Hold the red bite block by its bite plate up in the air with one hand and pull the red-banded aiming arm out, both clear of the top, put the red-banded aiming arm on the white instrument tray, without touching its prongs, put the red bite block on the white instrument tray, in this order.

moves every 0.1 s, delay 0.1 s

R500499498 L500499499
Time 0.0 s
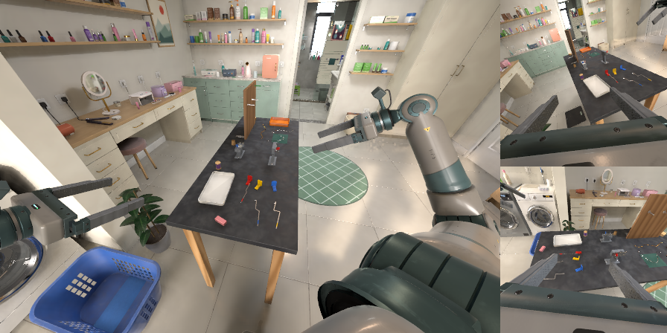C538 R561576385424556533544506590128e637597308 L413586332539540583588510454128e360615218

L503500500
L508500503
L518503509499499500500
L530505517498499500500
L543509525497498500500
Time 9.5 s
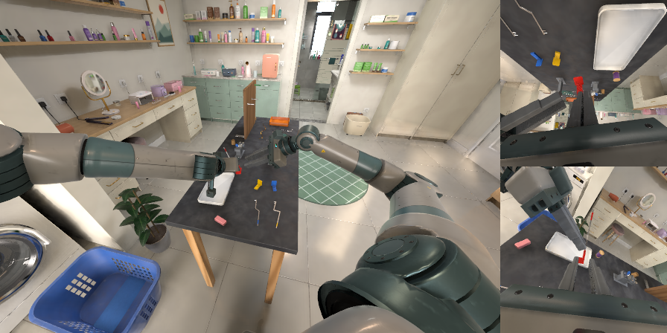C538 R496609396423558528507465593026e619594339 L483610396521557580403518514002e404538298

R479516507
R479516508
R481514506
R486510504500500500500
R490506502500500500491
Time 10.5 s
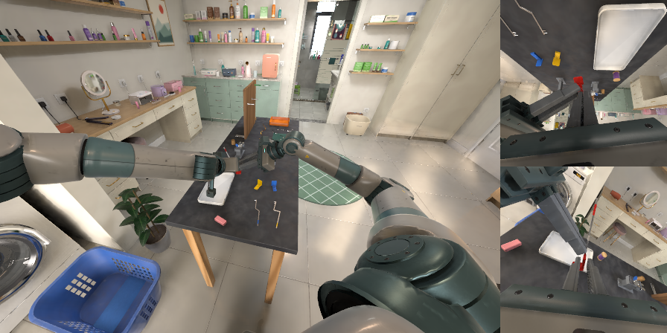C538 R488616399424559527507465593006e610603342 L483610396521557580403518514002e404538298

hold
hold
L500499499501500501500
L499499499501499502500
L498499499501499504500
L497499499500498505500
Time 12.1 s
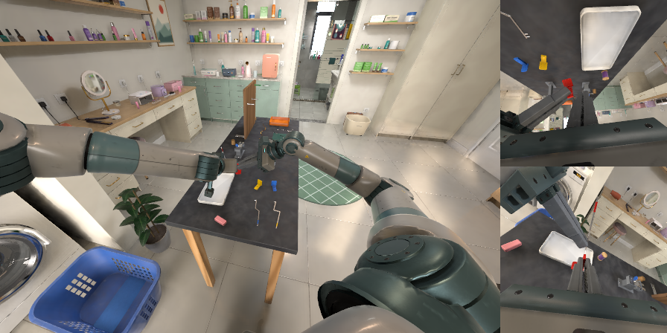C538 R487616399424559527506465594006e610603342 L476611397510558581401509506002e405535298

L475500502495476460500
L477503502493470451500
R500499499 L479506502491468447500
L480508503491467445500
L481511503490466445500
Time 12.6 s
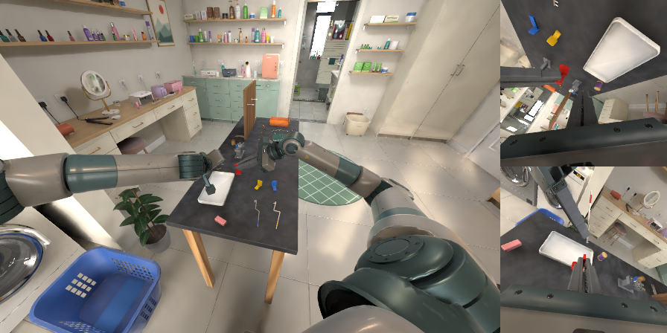C538 R487617399424559527506465594006e610603342 L467613398515558580429563468002e391555293

L483513503489466445500
L484515504488466445500e488566485
L486516504488466445500
L489518504487467446500
L491519505486466446500
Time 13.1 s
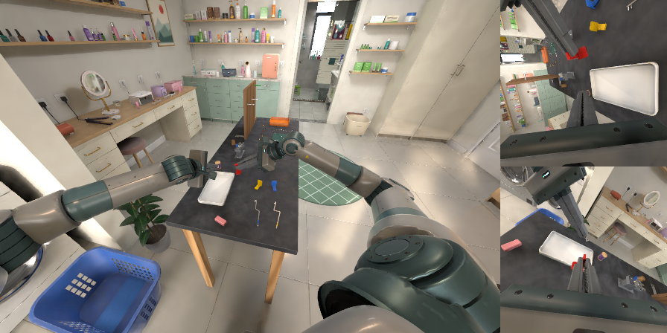C538 R488616399424559527506465594006e610603342 L461619400522558579509579439002e385581287

L492520505485467447500
L495520505484468448500
L496519504484470451500
L497517504485472457500
L498516504487476462500
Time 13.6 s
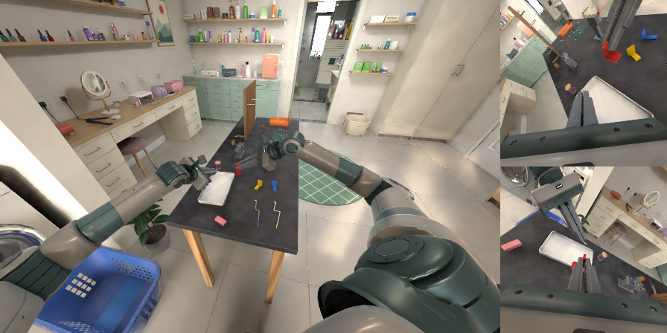C538 R488616399424559527506465594006e610603342 L459627402529557577577534446002e391603282

L500515504489480470500
L501515503492485476500
L501512503495490485500
L501510502497494491500
hold
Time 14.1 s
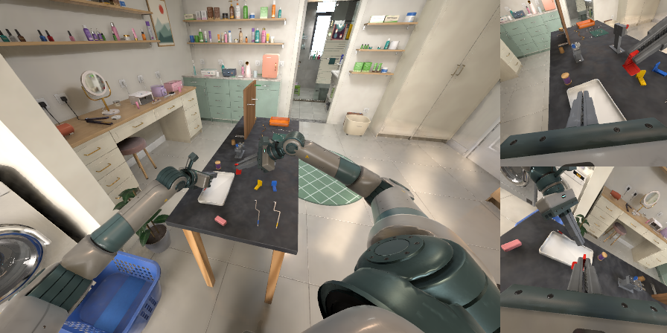C538 R488616399424559527506465594006e610603342 L459633404531556576592501461002e396612280

hold
hold
hold
L500504501
L501509503
L502516506
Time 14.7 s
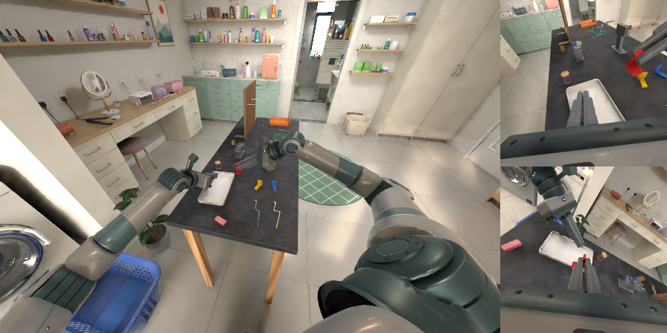C538 R488616399424559527506465594006e610603342 L460635405531557576593500462002e397613281

L503520507
L503521507e510504503
L503519505e508503502
L501515503
L500511501
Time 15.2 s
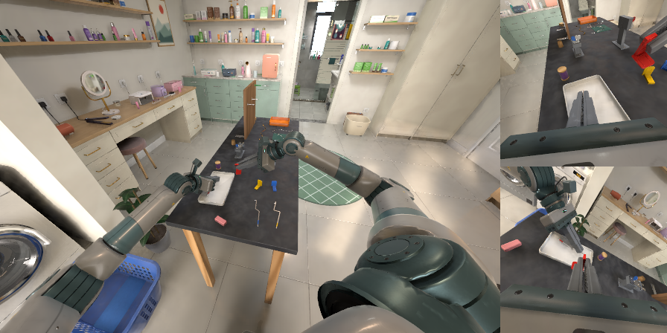C538 R488616399424559527506465594006e610603342 L461643408531557576593500462002e400615281

hold
R499499498 L500503499500500500516
R496499495498501501500
R490499490496501503500 L499499498
R481500481491503506500 L498494496
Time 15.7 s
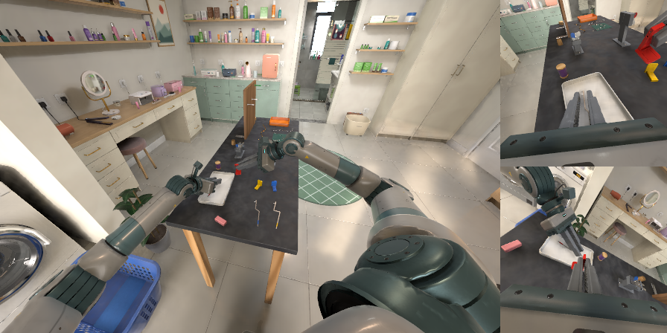C538 R487617398423559527507467594006e609603342 L461645408531557576593500462018e401616281

R473503472487504509500 L496489493
R468511467482505511500 L491481488501500500500
R466519467480505512500 L486474482
R470525473481504511500 L476469476
R474528480484503509500 L468466471501500500514
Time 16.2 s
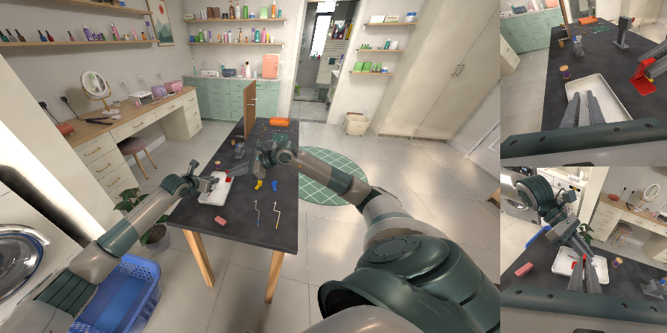C538 R475622388417553519516490598006e603614340 L457638404531556577593500462018e395615278

R481527488490502506500 L460466466
R485525493494501503500 L456468464501500499518
R491518497 L453471462
R494512499 L452475462501500499516
R497506500 L455480465e461488466
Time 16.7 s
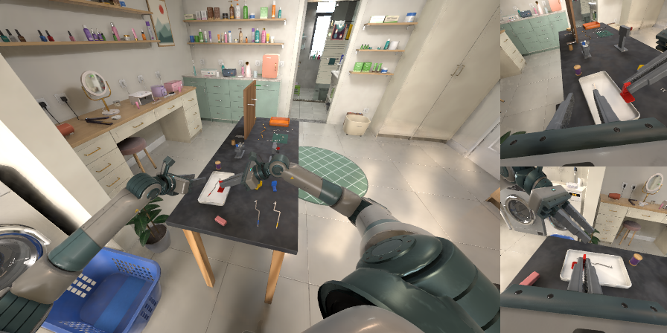C538 R469628381415550515517500598006e599618334 L439623386530555578593500464064e379608262

L461484469500501500516
L471489477500501500500
L480493483
L489496490
hold
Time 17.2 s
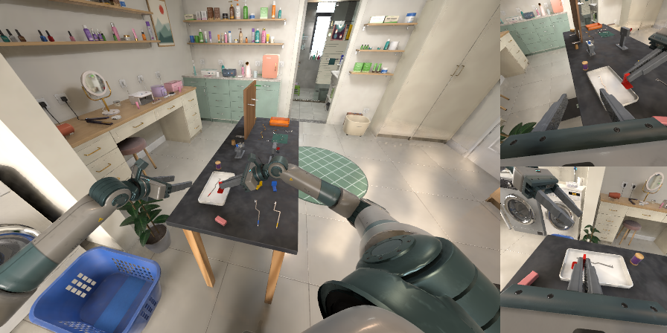C538 R469629382415550515517500598006e599618334 L428619378531555578593500463080e369605252

hold
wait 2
R498503498
R497508499
R494515499
R493518500
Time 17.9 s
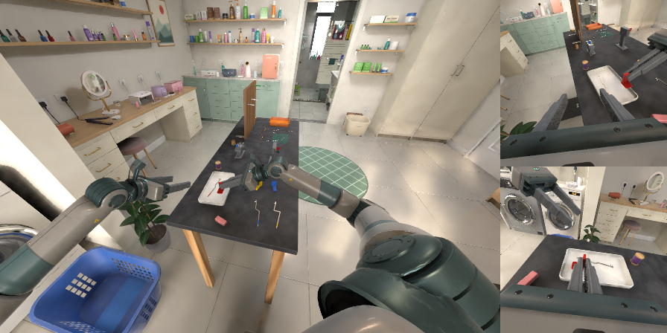C538 R468630382415550515517500598006e598619334 L428619377531555578593500463080e369605252

R493519500
R494518500
R496514499
R498510499
R499506499
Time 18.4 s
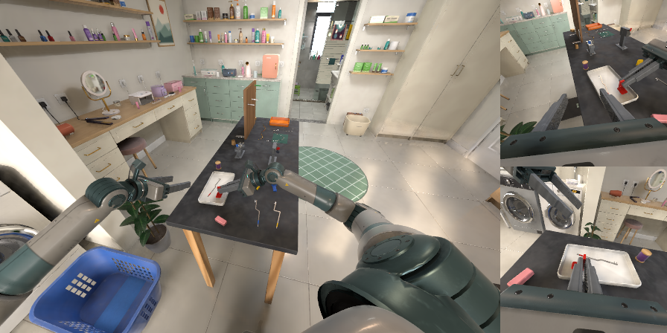C538 R466637382415550515517500599006e596623332 L428619377531555578593500463080e369605252

R500503499500500500521
hold
hold
hold
R500498498
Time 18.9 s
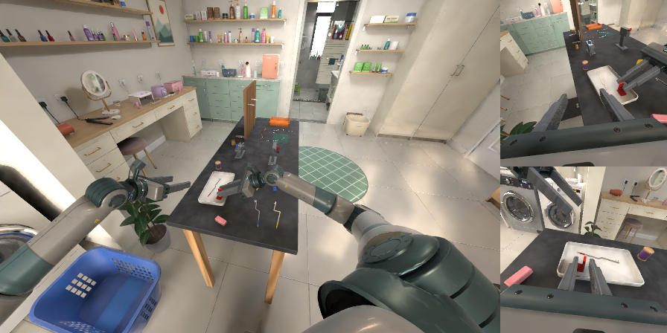C538 R466639382415550515517500598027e596623332 L428619377531555578593500463080e369605252

R504496498
R510492497
R519486497
R528480497
R538473499
R545468501501499500534
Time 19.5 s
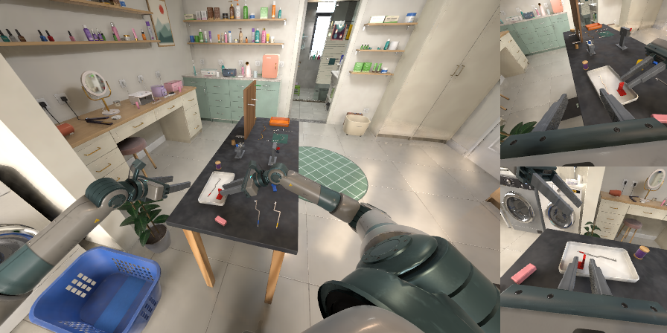C538 R472635381415550515517500598027e604618331 L428619377531555578593500463080e369605252

R549463505
R550462508500499500540
R546464510500500500533
R540469509500500500540 L499499499
R530476506500500500535
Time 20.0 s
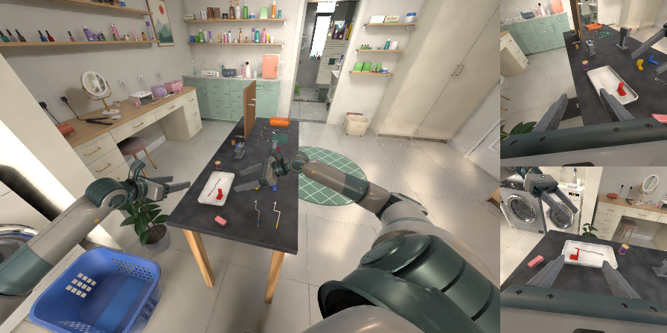C538 R490621384415550515517500599108e620602329 L427619377531555578593500463080e369605252

R521483503
R512490501
hold
hold
hold
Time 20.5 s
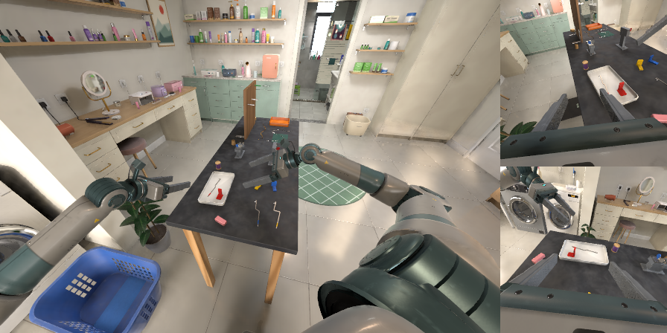C538 R497616386415550515517500599128e624597328 L427619377531555578593500463080e369605252

hold
hold
hold
hold
hold
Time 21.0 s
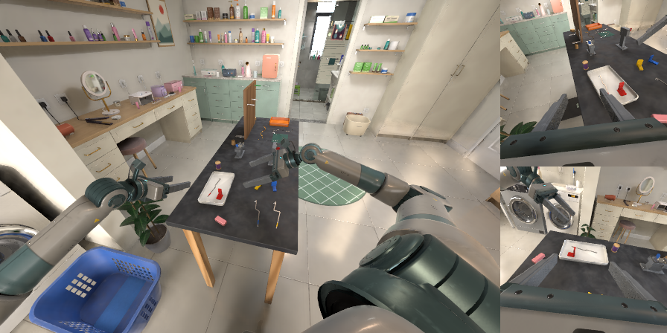C538 R498616386415550515517500599128e624597328 L427619377531555578593500463080e369605252

hold
hold
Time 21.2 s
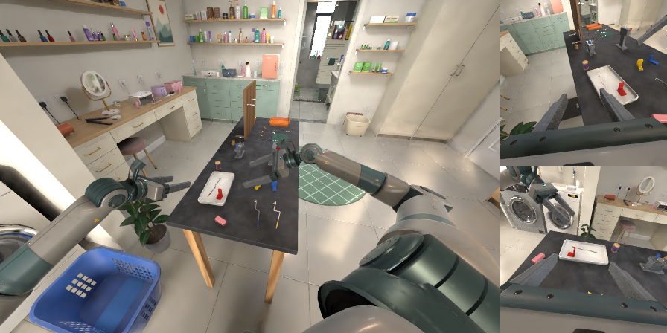C538 R498616386415550515517500599128e624597328 L427619377531555578593500463080e369605252

hold
hold
R500499499
done
